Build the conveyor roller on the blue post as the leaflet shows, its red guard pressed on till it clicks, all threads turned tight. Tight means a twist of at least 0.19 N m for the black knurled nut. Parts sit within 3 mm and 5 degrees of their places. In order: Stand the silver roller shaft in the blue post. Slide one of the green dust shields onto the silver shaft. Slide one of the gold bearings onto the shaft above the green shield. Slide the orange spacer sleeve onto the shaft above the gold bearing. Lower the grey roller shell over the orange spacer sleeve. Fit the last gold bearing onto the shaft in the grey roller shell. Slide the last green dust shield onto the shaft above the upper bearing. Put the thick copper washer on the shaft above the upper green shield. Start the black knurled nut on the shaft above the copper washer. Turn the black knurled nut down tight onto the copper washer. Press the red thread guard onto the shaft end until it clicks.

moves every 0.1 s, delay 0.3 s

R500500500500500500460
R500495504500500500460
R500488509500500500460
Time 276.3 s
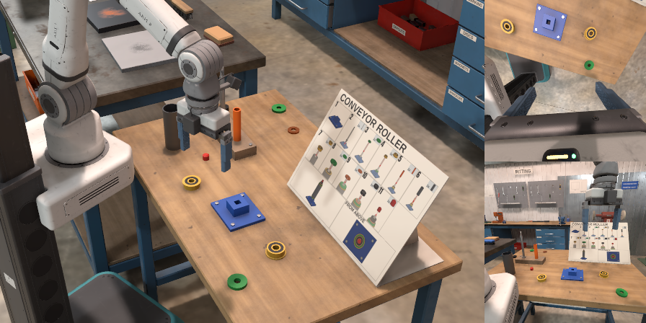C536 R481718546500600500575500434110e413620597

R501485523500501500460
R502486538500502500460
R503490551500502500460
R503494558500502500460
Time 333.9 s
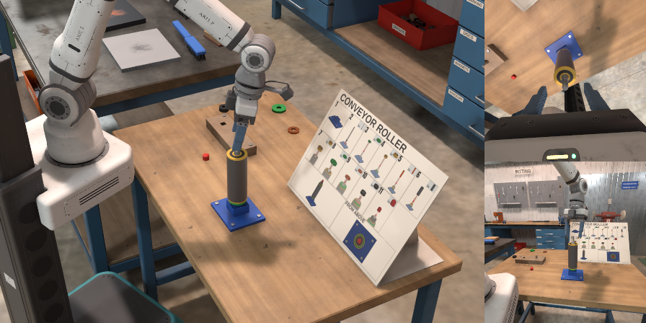C536 R497728586479598500501500400068e431625603

R515511554500497498500
R515515557500496498500
R515518557501496497500
R515520556501495497500
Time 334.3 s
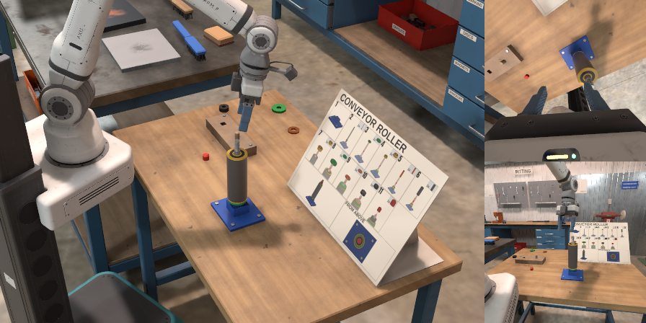C536 R502729604481598499505499400068e433625610

R515520555501495497500
R515522556501495497500
R515523556501495497500
R514523555501495497500
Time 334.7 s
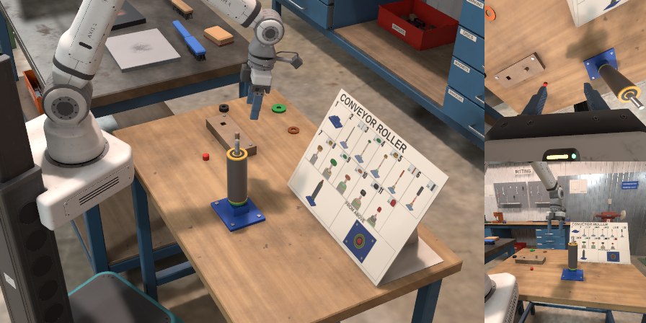C536 R509738632486599498513499401068e440629619

R515523555501495496500
R514524554502494496500
R514525554502494497500
R515526554501495497500
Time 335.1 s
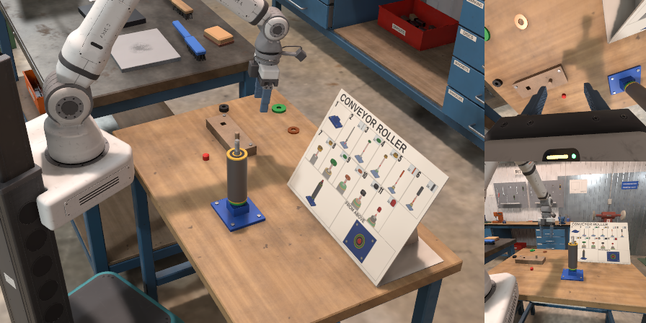C536 R515747653490599497520499402068e448636630

R515526554501495497500
R514526554502495496500
R514527553502496497500
R514528552501496497500
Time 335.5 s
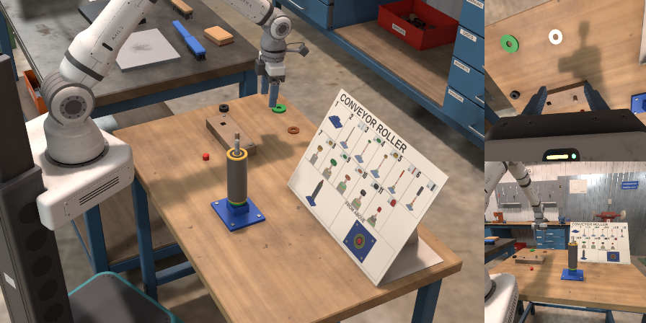C536 R521758677494600498528499404068e456646644

R514528550501496498500
R513526545501497498500
R510523536501498498500
R507519524
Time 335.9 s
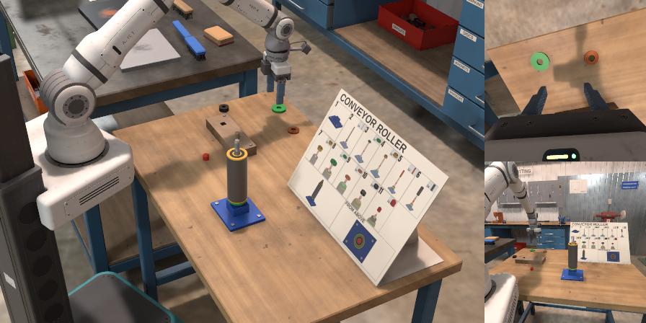C536 R526770700498600499534500406068e462661657

R504512512501499499500
R502505504
hold
hold
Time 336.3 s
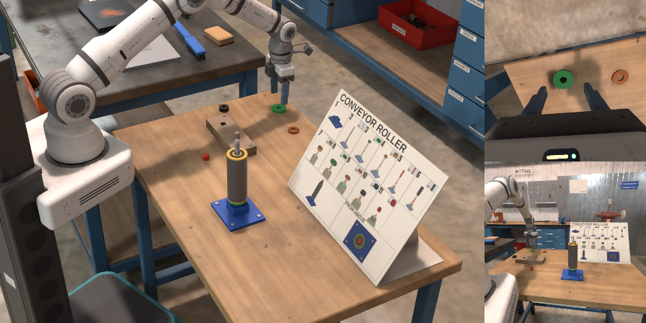C536 R529778711499600499536500407068e465672664

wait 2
R499510500500500500496
R499521500
R500524500
R500518500
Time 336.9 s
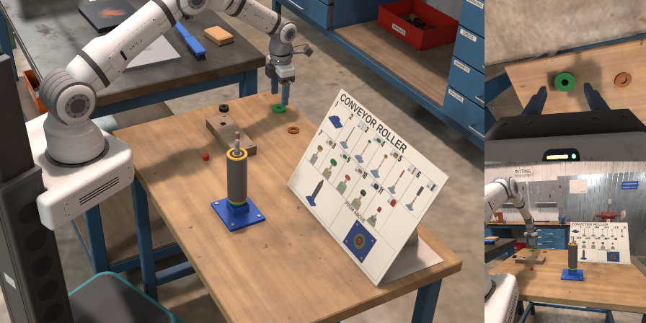C536 R530778711500600500536500407068e466673665

R500509500
hold
hold
hold
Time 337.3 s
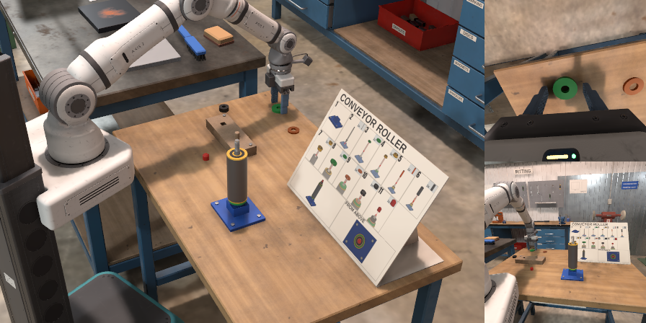C536 R529787711500600500536500407064e467678666

hold
R500500500500500500475
hold
hold
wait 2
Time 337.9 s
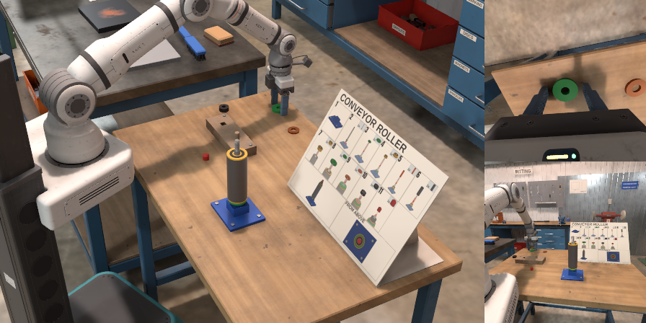C536 R530788712500600500536500407060e467678666

hold
R499498499
R499490498501500500492
R499480494
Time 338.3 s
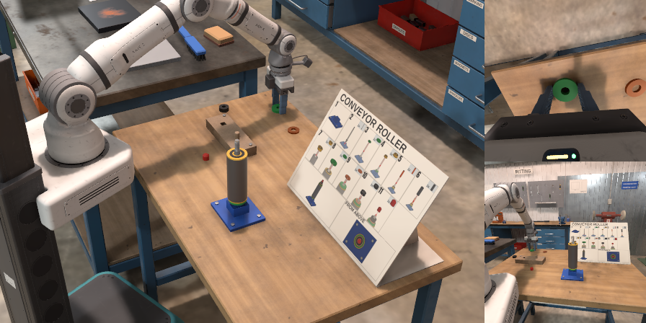C536 R530788712500600500536500407045e467678666

R495471482500501500500
R492466470
R489464459
R487465453
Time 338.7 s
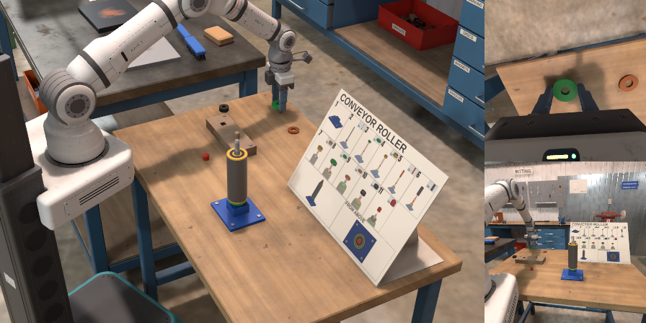C536 R529780708500600500536500407045e465670663

R487467450500501500500
R486468449499502501500
R486470448
R486472447499501500500
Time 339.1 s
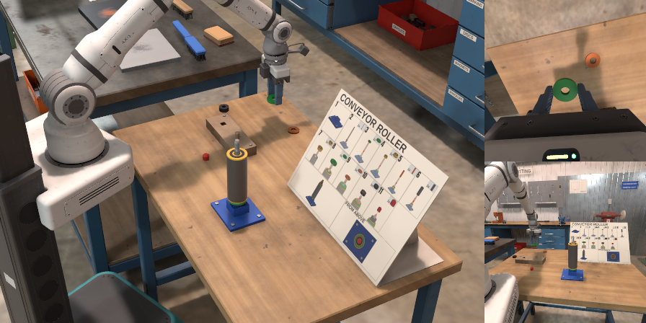C536 R524765689500600501535501406045e459652650

R486473447500501500500
R486473446500502500500
R486474446
R486474446499501501500
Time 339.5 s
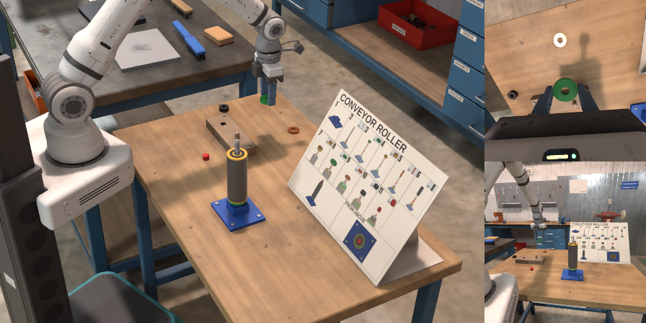C536 R517753666500600501533501406045e449638636

R486475446499501501500
R486477445499502500500
R486478444
R486478444500501501500
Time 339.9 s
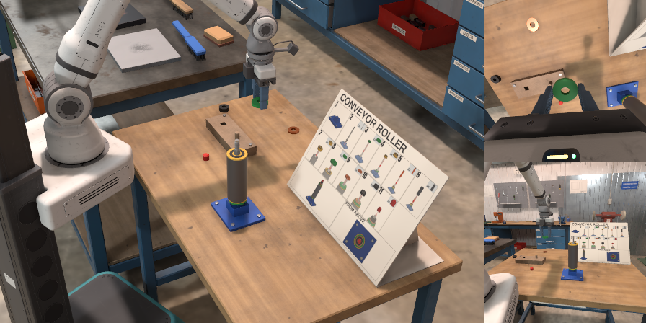C536 R511741642500600501531501405045e438629623

R486479444500501501500
R486481444499502500500
R485483443
R485485443
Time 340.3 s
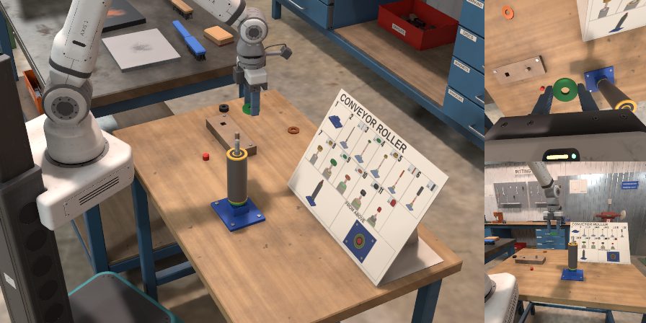C536 R505732618500600501529501404045e427623613

R487490446
R488496452499501501500
R492504466
R496510480
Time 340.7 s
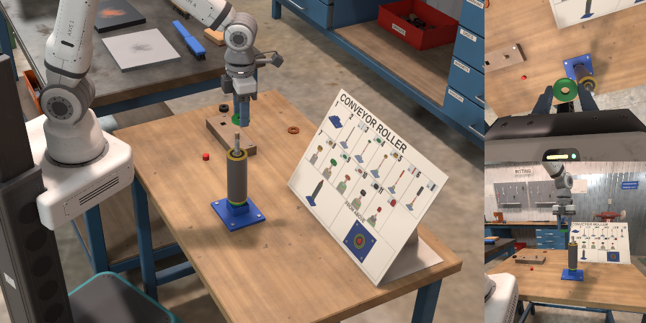C536 R498726594500600501528501404045e419621607

R499508492500500500500
hold
hold
hold
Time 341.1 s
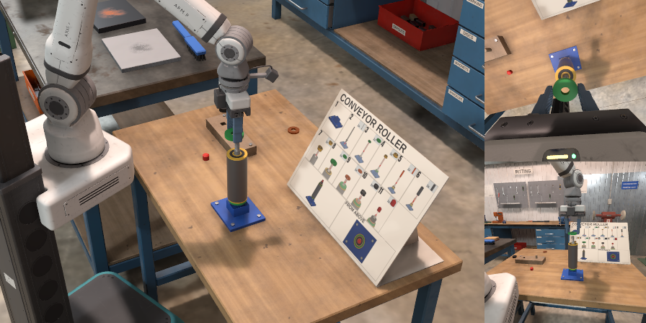C536 R496729584500600500527501404045e420621604

R504504501
R506507501
R504508501
R501509501
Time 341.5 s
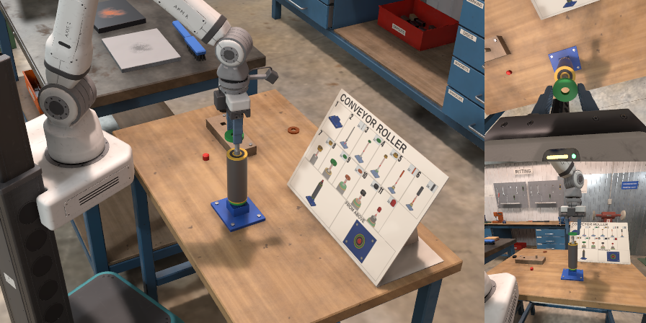C536 R496729584500600500527500404045e421621604

R500511500
R500514500
R500516500
R500515500
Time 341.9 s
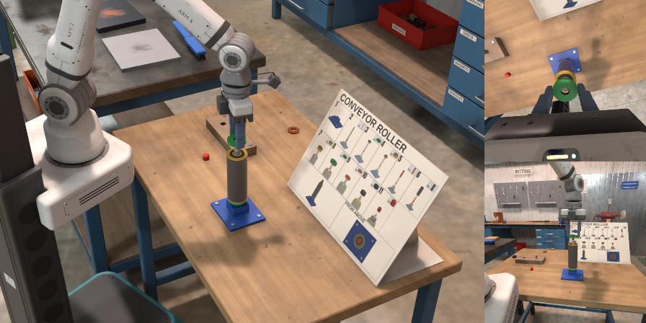C536 R498733584500600500527500404045e424622604

R500511500
R500508500
hold
R500501500
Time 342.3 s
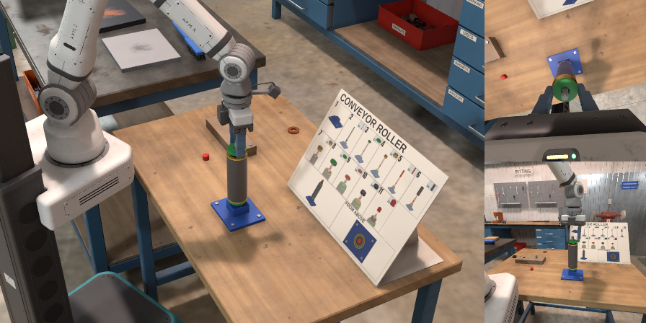C536 R498740584500600500527501404045e427624603

hold
hold
R500500500500500500515
hold
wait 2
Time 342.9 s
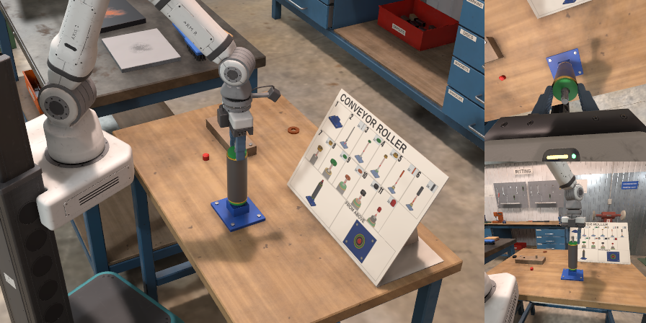C536 R498741584500600500527501404045e428624602

hold
hold
R500494500
R500485500
R500477501
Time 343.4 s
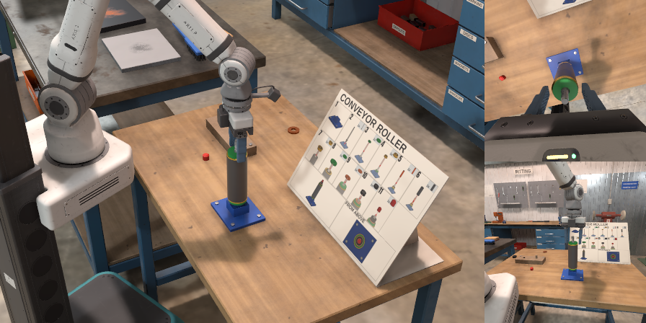C536 R498741584500600500527501404060e428624602

R500472502499500500500
R504478510
R510492522
R517505535500499500500
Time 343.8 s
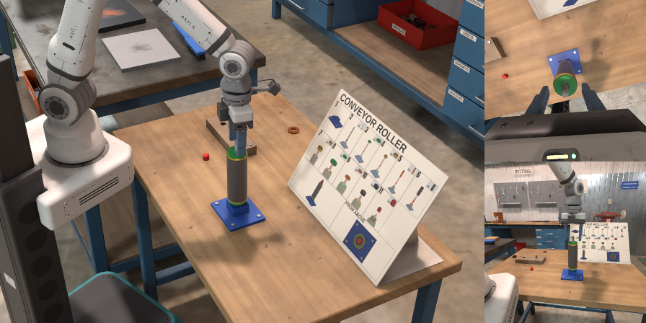C536 R498733584500600500527500404060e423622604

R521513546500498500500
R522516552501498500500
R524518554501498500500
R524520553500497500500
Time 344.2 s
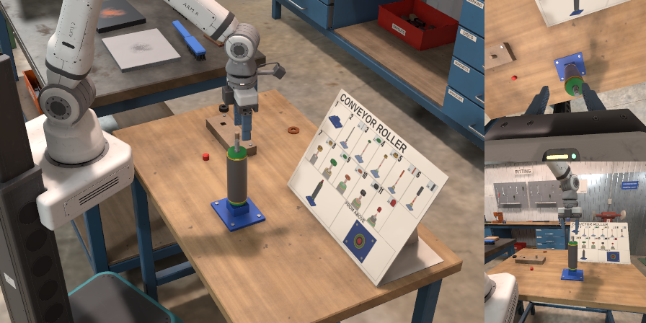C536 R503731596500600499528499404060e427623608

R524522553500497499500
R523522553501497499500
R523523552501497500500
R523524552501497500500
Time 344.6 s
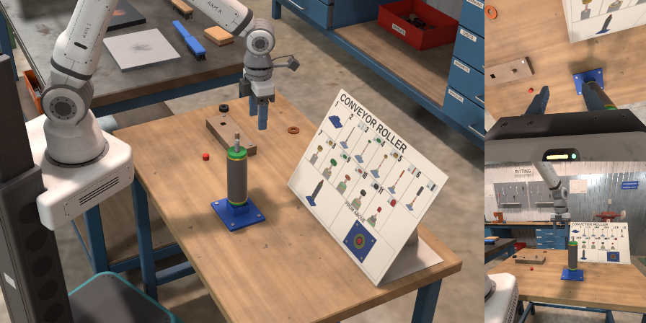C536 R513739619500600499531499405060e439628616

R523525552501497499500
R523526551500497499500
R523527551500497500500
R523529550501497500500
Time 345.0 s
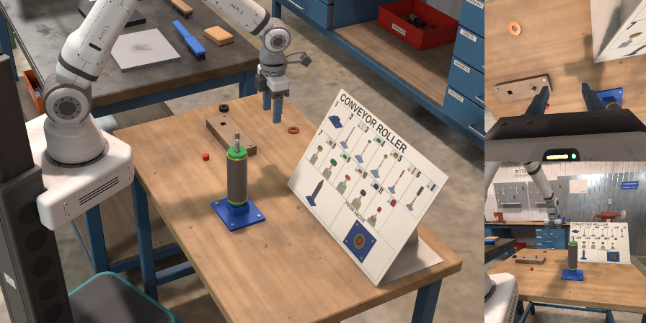C536 R524751645500600500536500407060e452637627

R522531549501497499500
R520532545
R518534539500498500500
R514531528
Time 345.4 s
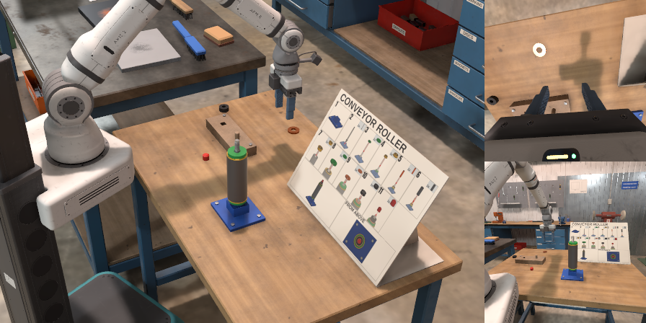C536 R533762664500600499540500408060e463651639

R508525516501499499500
R504516507
hold
R500501500
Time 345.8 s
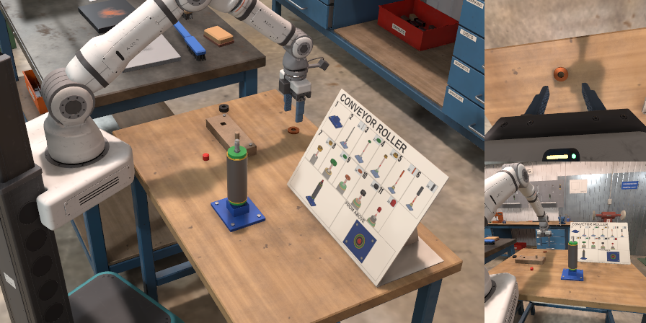C536 R539775679499600499542499409060e470665648

hold
hold
hold
R500506500500500500494
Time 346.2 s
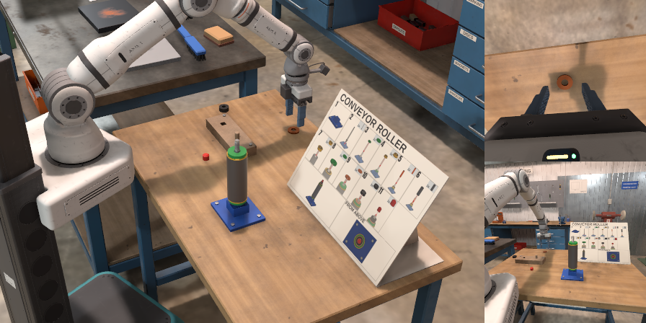C536 R540778680500600500542500409060e471666648

R500513500
R500518500
R500519500
R499515500
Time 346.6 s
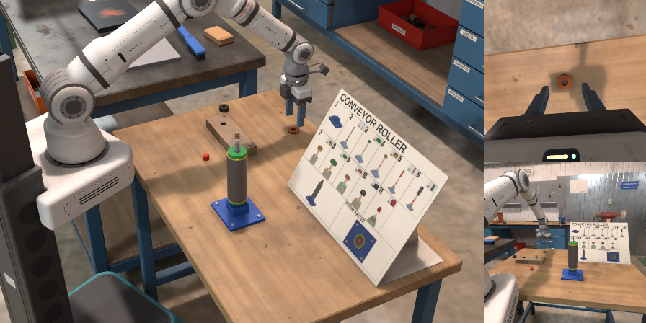C536 R540780680500600500542500409059e472667649

R499510500
R500505500
hold
hold
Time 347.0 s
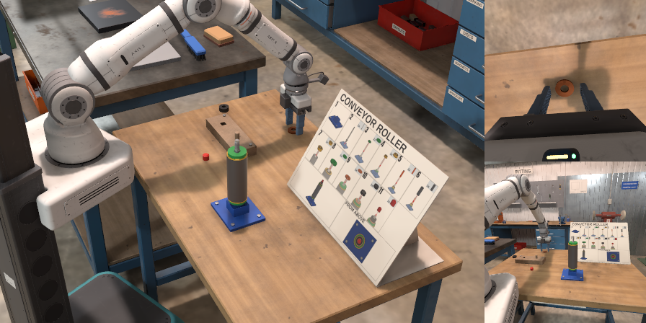C536 R540787680500600500542500409054e474671650

hold
R500500500500500500460
R500500500500500500460
R500500500500500500460
R500500500500500500460
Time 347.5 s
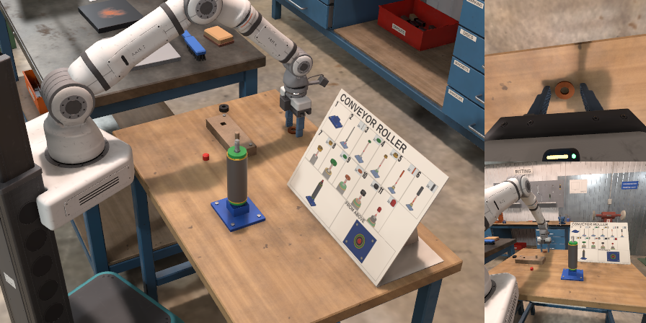C536 R540788681500600500542500409054e474672650

R500500500500500500463
hold
R499494499
R499485497
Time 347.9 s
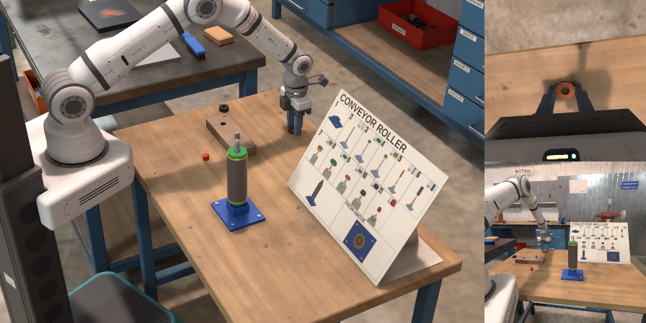C536 R540788681500600500542500409034e474672650

R496473490
R490465478500499501500
R485459467
R482459460500499500500
R480461456
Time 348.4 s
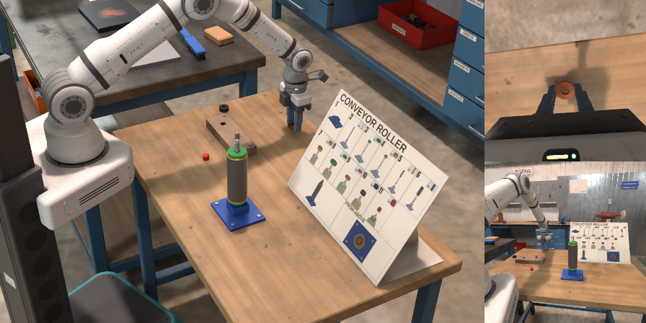C536 R538780678501600500543500410034e470663646

R479463454499499501500
R479464452499498501500
R478466451
R478467450500499500500
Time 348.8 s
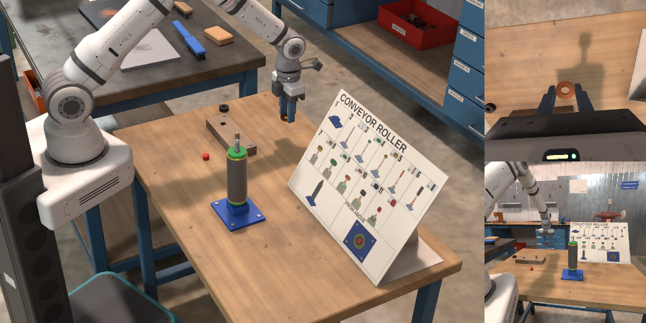C536 R531763660501600500544500410034e459646634

R478468450500498501500
R478469450
R477471449499498500500
R477472448499498500500
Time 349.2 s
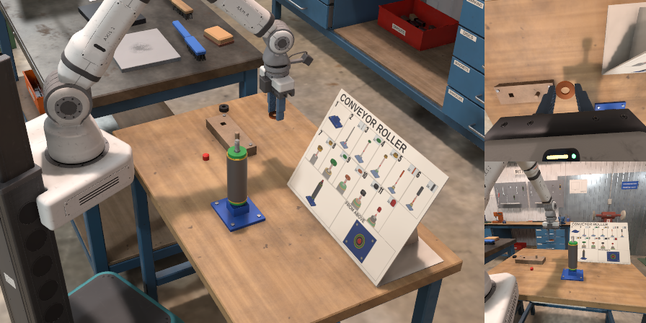C536 R521748639501600500546500411034e446633622

R477473448
R477475447500499501500
R477477446
R477481447499499500500
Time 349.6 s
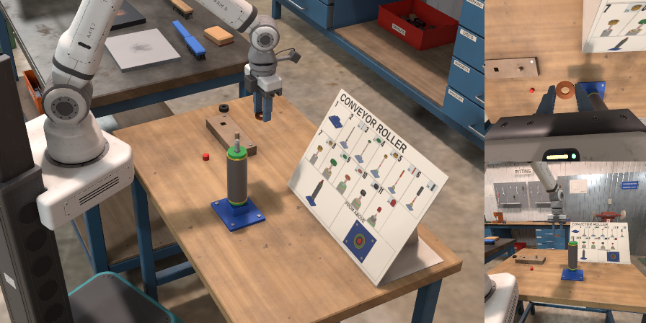C536 R511735616501600500548500413034e432625612

R478487450499498500500
R482497461
R490507474
R496509487
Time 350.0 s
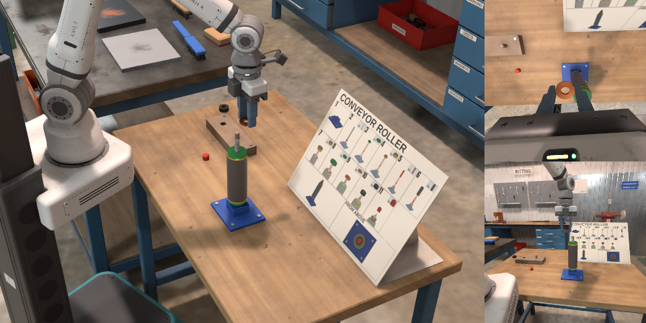C536 R500726591501600500550500414034e421621606

R498505496
R499501499
hold
hold
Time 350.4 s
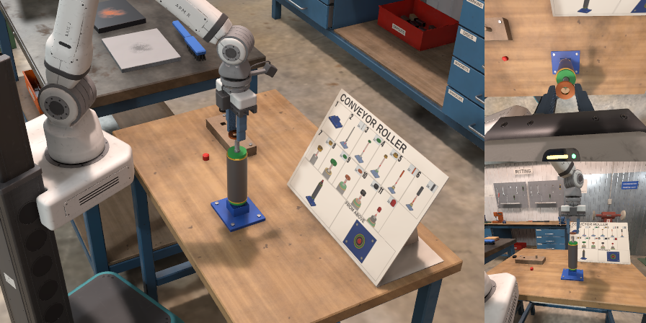C536 R497728584500600500551500414034e421621604

hold
R503504501
R505508502
R504509502
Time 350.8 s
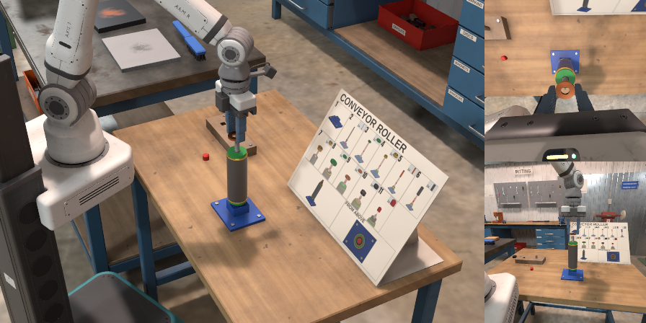C536 R497729584500600500551500414034e421621604

R501507501
R499508500
R499511500
R500514500
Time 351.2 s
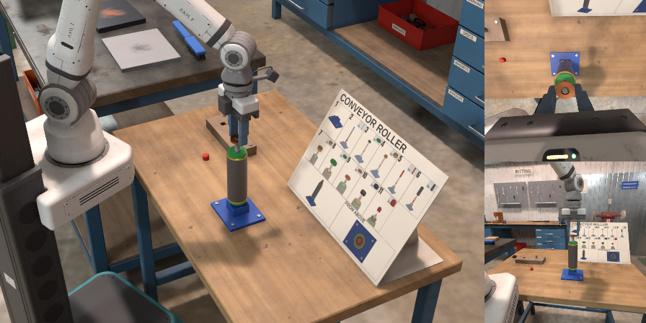C536 R498732585500600500551500414034e423622604

R500513500
R500510500
R500506500
R500503500
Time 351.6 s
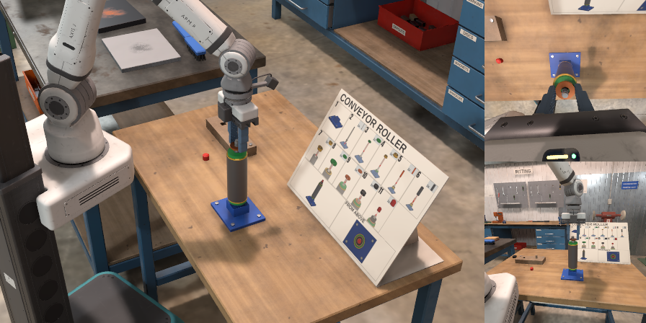C536 R498738584500600500551500414034e426623603

hold
hold
R500501500500500500519
hold
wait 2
